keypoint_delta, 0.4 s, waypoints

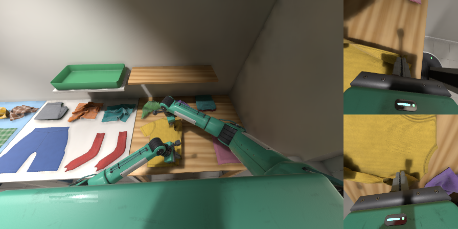R -2 700 469, 11 99 0, -26 3 96, 2. L 41 737 243, 56 83 4, 5 1 -100, 3. Base. Head -3 52. Camera 791, 0 79 62, 100 0 0

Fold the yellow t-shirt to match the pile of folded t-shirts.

R462534499520496498510499504 L474522498524482506524482497 B500500500
